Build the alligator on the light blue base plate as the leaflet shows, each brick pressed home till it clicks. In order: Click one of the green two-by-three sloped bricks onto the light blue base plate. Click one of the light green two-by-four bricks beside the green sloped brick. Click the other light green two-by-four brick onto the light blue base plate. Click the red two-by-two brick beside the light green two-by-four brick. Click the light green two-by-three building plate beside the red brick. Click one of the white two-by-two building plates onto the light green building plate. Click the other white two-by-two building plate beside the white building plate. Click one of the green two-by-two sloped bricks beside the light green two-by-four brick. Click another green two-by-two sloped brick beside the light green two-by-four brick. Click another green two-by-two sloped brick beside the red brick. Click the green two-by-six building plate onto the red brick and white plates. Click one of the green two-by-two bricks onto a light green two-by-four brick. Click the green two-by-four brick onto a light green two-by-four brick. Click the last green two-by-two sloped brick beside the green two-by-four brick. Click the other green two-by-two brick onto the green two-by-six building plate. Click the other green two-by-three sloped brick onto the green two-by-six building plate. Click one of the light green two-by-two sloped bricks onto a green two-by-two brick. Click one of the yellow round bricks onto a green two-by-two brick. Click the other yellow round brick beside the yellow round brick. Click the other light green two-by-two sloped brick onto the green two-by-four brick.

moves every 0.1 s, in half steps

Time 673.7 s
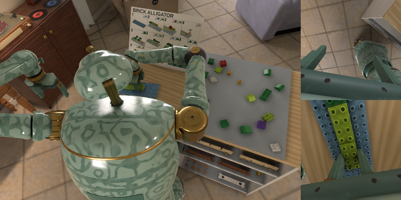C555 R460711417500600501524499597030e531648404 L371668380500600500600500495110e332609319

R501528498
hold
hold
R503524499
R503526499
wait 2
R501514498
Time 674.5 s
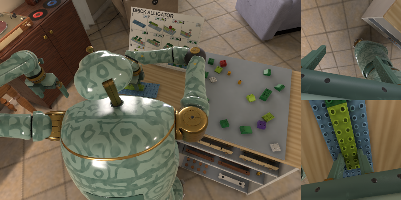C555 R460711417499600501524500597030e531649404 L371668380501600500600499495110e332609319

R501504498498500499510
R501502498
hold
hold
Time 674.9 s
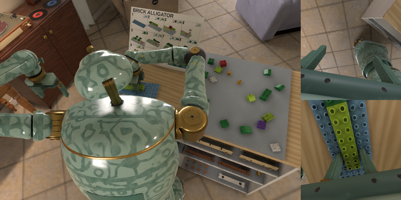C555 R460712417500600500524500597040e531649404 L371668381500600500600500495110e332609319

hold
hold
R503476499
R509452501
R539450507500498500500
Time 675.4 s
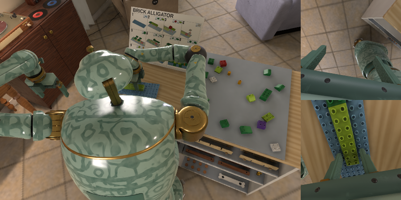C555 R461707418500600500524500597040e531646404 L371668381501600500600499495110e332609319

R573462514500494500500
R597478521500494500500
R607490520501494498500
R611496515501492498500
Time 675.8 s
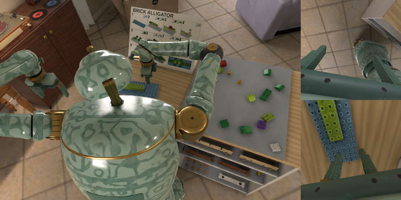C555 R480701422500600500520500598040e548641398 L371668381501600500600499495110e332609319

R611498511500492500504
R612500507498494499500
R613500505499494497500
R614500501499492497500
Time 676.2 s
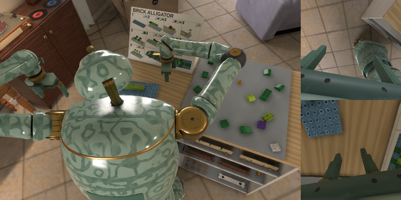C555 R504701423499600500514500599044e567640387 L371668381501600500600499495110e332609319

R614500501498492499500
R613500502500494500500
R611500504501494498500
R612498509499494497500
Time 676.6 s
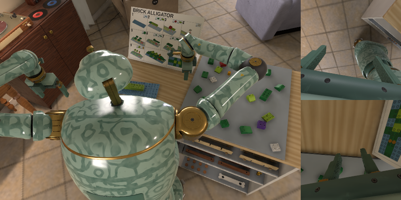C555 R529701424499600501509500600044e580641373 L371668381501600500600499495110e332609319

R612498517499494497500
R608500526499492497500
R605500534499492497500
R602500546501494498500
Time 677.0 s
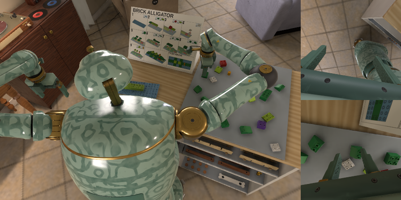C555 R552701429500600500503500600044e585641365 L371668381501600500600499495110e332609319

R597500552501494498500
R591500558500494500500
R583502559501494498500
R571504556501494498500
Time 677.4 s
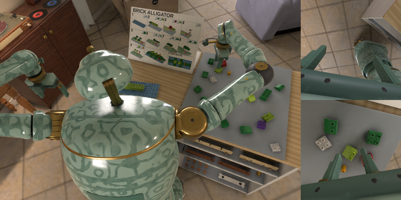C555 R572702441499600500499500600044e582642370 L371668381500600500600500495110e332609319

R556506546501496498500
R538512533
R522514520501498498500
R509510508
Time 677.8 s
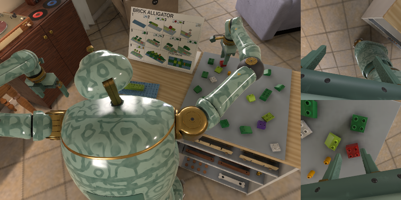C555 R582704448499600500496500600044e577643377 L371668381500600500600500495110e332609319

R501502503
R499500502501500498500
hold
R500502500
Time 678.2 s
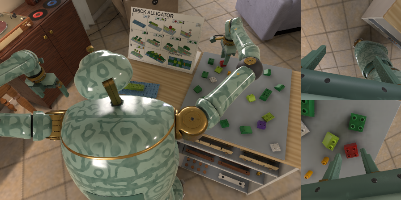C555 R582704449500600500496500600044e577643377 L371668381500600500600500495110e332609319

R500516500500502500500
R501530503
R501528503
R499518502
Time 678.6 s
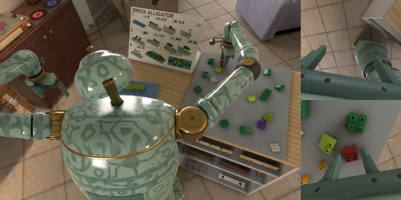C555 R582710449500600500497500600044e576646378 L371668381500600500600499495110e332609319

R500508500
hold
hold
R501498498500500500460
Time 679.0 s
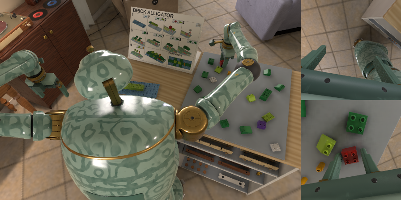C555 R582711450500600500497500600044e576646378 L371668381501600500600499495110e332609319

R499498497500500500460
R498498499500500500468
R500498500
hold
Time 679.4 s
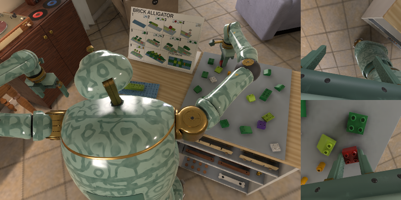C555 R582711450500600500497500600030e576646378 L371668381501600500600499495110e332609319

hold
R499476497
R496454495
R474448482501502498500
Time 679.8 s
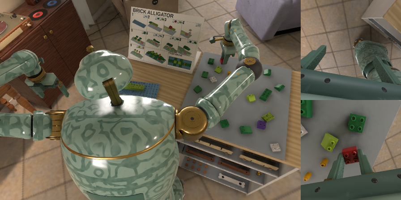C555 R581704449500600500497500600030e577644377 L371668381500600500600500495110e332609319

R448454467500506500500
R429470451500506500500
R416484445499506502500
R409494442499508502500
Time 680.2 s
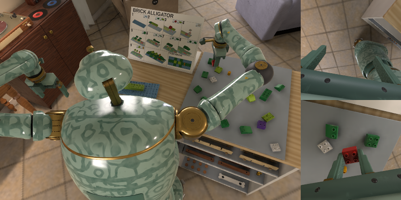C555 R565699439500600501502499600030e582641369 L371668381501600500600499495110e332609319

R406498445497508501500
R404500449497506501500
R403500450499506502500
R401500454499508502500
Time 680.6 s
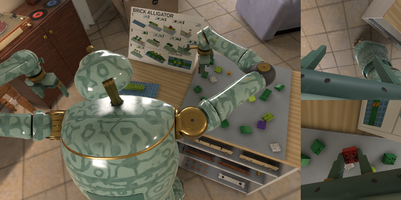C555 R544699428501600501507499600030e584641367 L371668381500600500600500495110e332609319

R399500457499508502500
R398500461499506502500
R396500465499506502500e469494542
R394502471499508502500e462492549
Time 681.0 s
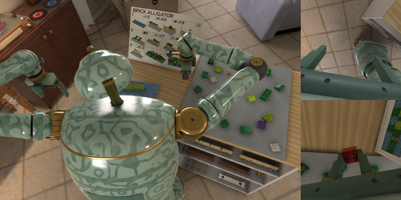C555 R522699420501600500512499599030e579640374 L371668381500600500600500495110e332609319

R393500475499508502500
R391500478501506503500
R390500483501506503500
R391502486499506502500
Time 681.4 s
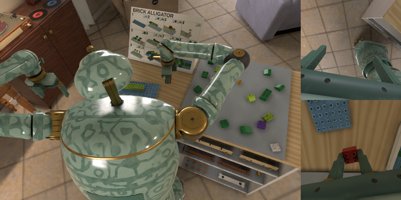C555 R499699416501600500518500598030e567640386 L371668381500600500600500495110e332609319

R391502488499506502500
R395506491501506503500
R405512493501506503500
R425522497501506503500
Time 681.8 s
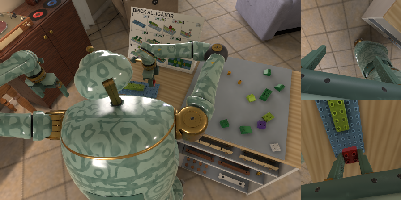C555 R478701414501600500522500598030e550641397 L371668381500600500600500495110e332609319

R446532497
R472534498500502500500
R491530499
R498516499
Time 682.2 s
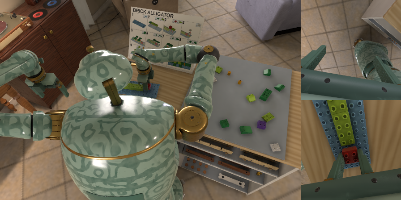C555 R473708414501600500524500597030e543645401 L371668381500600500600500495110e332609319

R498506499
hold
hold
R496506499
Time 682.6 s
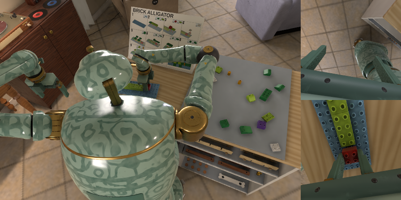C555 R473708414501600500524500597030e543646401 L371668381501600500600499495110e332609319

R490512500
R492512502
R497506501
R498502499
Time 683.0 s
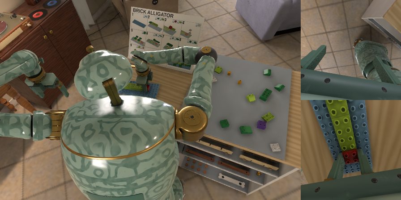C555 R471710415501600500523500597030e541647401 L371668381501600500600499495110e332609319

R499502497
R499504497
R501506498
R501514498
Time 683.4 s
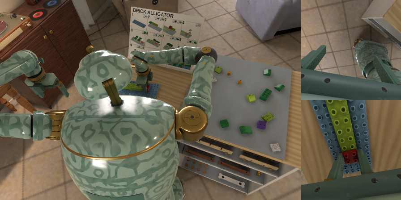C555 R471711414501600500523499597030e541647401 L371668381501600500600499495110e332609319

R501520498
R501518498
R501516498500500500500
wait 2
R501510498
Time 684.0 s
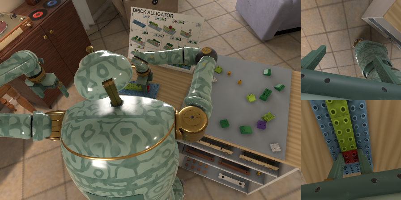C555 R471711414500600500523500597030e542648401 L371668381501600500600499495110e332609319

R501504498500500500510
R501502498
hold
hold
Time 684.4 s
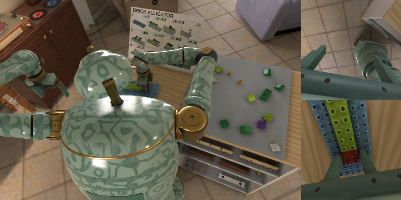C555 R471712414500600500523500597040e542648401 L371668381501600500600499495110e332609319

hold
hold
R501476498
R507454497500504500500
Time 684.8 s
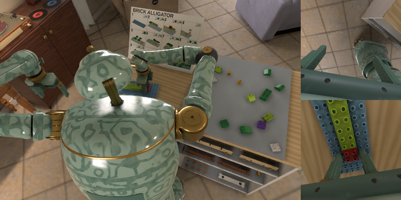C555 R472708414500600500524500597040e542647401 L371668381501600500600499495110e332609319

R532454493500516500500
R561464486500528500500
R577476483500534500500
R585488483498536499500
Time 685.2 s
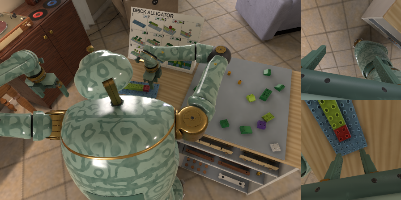C555 R485701412500600501544499590040e553643396 L371668381501600500600499495110e332609319

R585496483498538499500
R585498483498538499497
R586500481500538500500
R586500481500538500500
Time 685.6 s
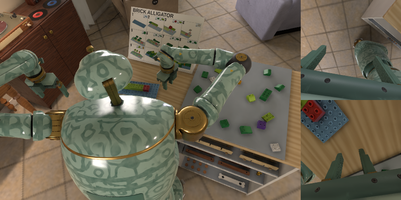C555 R503701408500600501567500574037e569644385 L371668381501600500600499495110e332609319

R586500481498536499500
R586500481498536499500
R586500481500538500500
R586500481500538500500
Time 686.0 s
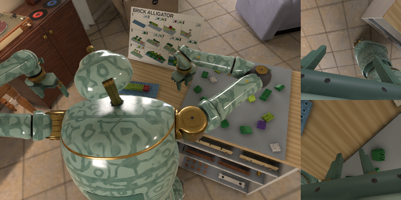C555 R522701404499600500585500552037e583646369 L371668381501600500600499495110e332609319

R587500482498536499500
R585500483498536499500
R585500483499538497500
R585500483501538498500
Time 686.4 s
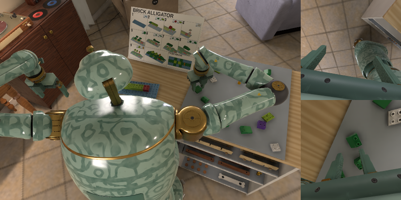C555 R540701400500600500597500526037e591648352 L371668381501600500600499495110e332609319

R586500481500536500500
R586498481498536499500
R585498483498536499500
R583500482500536500500
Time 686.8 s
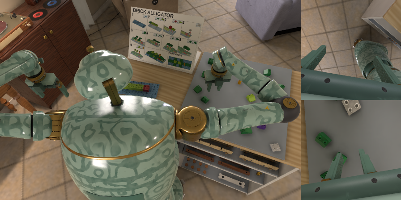C555 R559701396499600500600501499037e595650336 L371668381501600500600499495110e332609319

R586500481501538498500
R586500481499538497500
R585498483498536499500
R583498482500536500500
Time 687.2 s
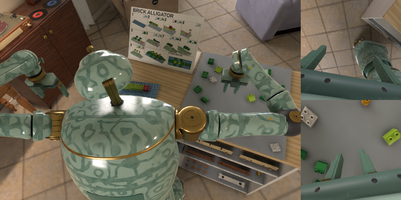C555 R578701392499600500596501471037e595651324 L371668381501600500600499495110e332609319

R583500482500536500500
R585500483501536498500e499510473
R585500483501538498500
R585498483500538500500
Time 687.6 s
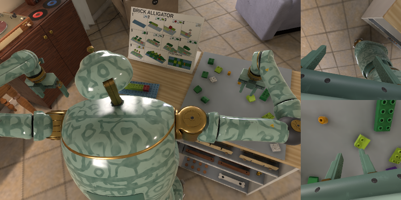C555 R596701389499600500583501445037e595653317 L371668381501600500600499495110e332609319

R583498482498536499500
R583500482498536499500
R585500483501538498500
R583500482501536498500
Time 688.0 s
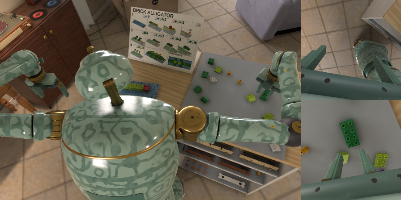C555 R615701385499600500565501424037e595652315 L371668381501600500600499495110e332609319

R576498484501532498500
R564498488498528499500
R550500491498522499500
R536500493501514498500
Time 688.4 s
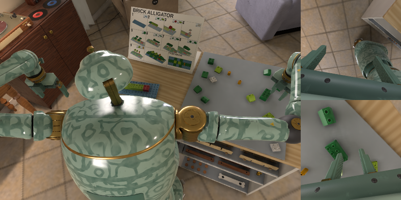C555 R628701382499600500549500413037e595651318 L371668381501600500600499495110e332609319

R519500496501506498500
hold
hold
hold
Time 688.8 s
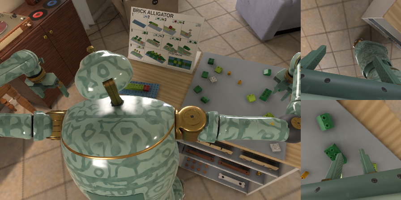C555 R629701382500600500548500412037e595651318 L371668381501600500600499495110e332609319

B499501500
B493505500
B481513500
B470521500
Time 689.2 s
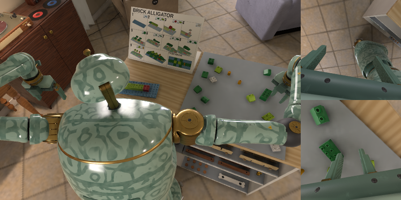C555 R625702377499600500548500412037e592651315 L367668376500600500600500495110e329609315

B463525500
B461526500
B466523500
B476516500
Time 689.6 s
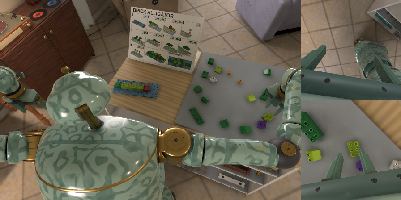C555 R613701361500600500548500412037e581651299 L355668360501600500600499495110e318609300

B488508501
hold
hold
hold
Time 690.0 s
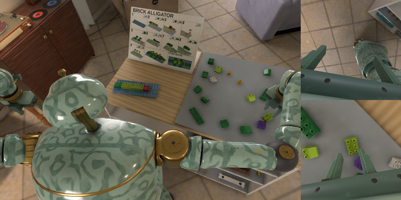C555 R612702360500600500548500412037e578651297 L354668359500600500600500495110e316609297

hold
hold
hold
R499518494
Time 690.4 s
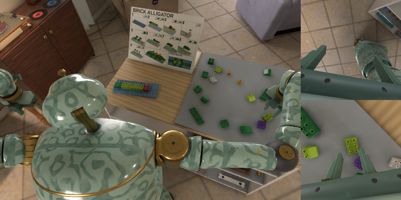C555 R612702360500600500548500412037e578651297 L354668359500600500600500495110e316609296

R500534490500502500500
R500534493
R501524496
R499516497
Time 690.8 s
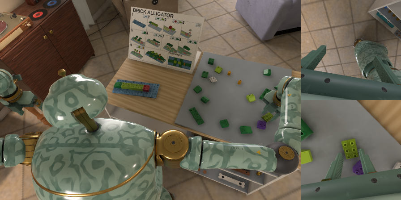C555 R612709359500600500547500412037e578652295 L354668359501600500600499495110e316609297

R500512500
R500508500
hold
hold
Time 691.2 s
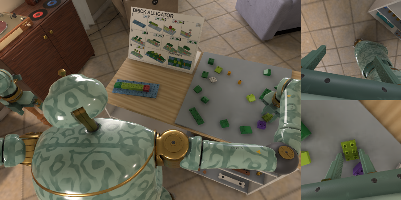C555 R612710359500600500547500412037e578652295 L354668359500600500600500495110e316609297

R500500500500500500463
R500500500
hold
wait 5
R499500497
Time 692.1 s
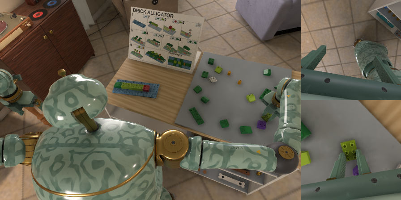C555 R612710359500600500547500412024e578652295 L354668359500600500600500495110e316609297

hold
hold
hold
R501476498
R496454499
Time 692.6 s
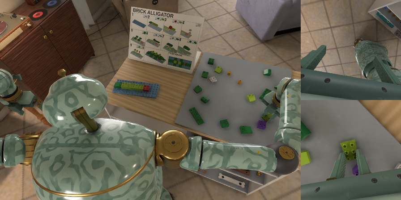C555 R612709359500600500547500412024e578652295 L354668359500600500600500495110e316609297

R469448510500504500500
R441456522500510500500
R420472532500514500500
R408486539500516500500
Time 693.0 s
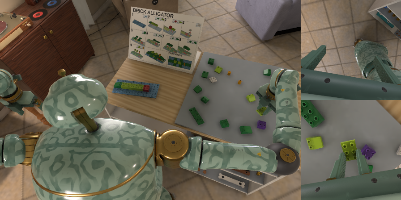C555 R601699363501600500541500409024e578651295 L354668359500600500600500495110e316609297

R401494541499516502500
R400500540501516503500
R400500540502514501500
R398500542500514500500
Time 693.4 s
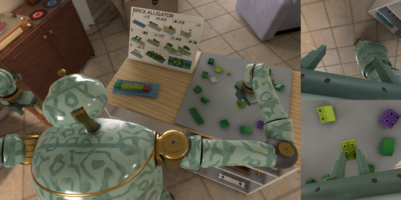C555 R580699372501600501530500405024e579651300 L354668359500600500600500495110e316609297

R398500542499516502500
R400500540501516503500
R400500540502516501500
R400500540500516500500e496496570
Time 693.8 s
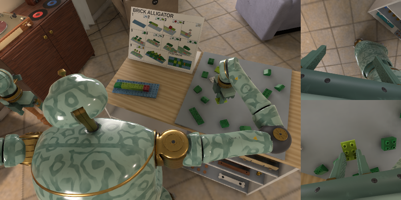C555 R558699381502600500518500402024e579651312 L354668359500600500600500495110e316609297

R400498540499516502500e489492575
R400498540502514501500e483492581
R401500538502514501500
R402498540501516503500
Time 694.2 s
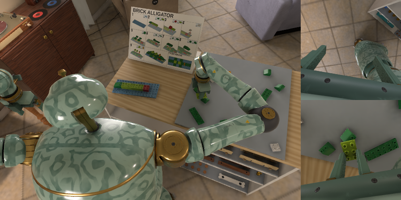C555 R536699390502600500507500400024e575650330 L354668359500600500600500495110e316610296

R401500538499516502500
R400500540500516500500
R402500540502516501500
R400498540502514501500
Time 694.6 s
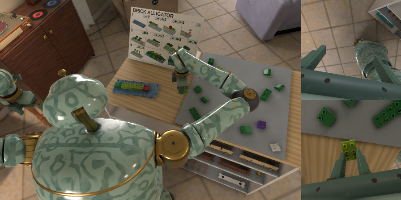C555 R515699399502600499494500400024e566650349 L354668359500600500600500495110e316610296

R400498540502514501500
R401502538499516502500
R406506537501516503500
R413510535502514501500
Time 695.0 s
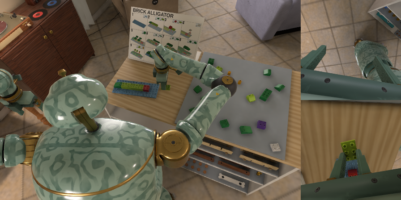C555 R494700407502600499483499402024e551651366 L354668359500600500600500495110e316610296

R430520527502510501500
R449528521502508501500
R475532512
R493530503500502500500
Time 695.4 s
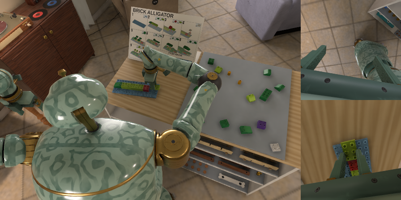C555 R482705412502600499476500403024e541655373 L354668359500600500600500495110e316610296

R500516500
hold
hold
hold
hold
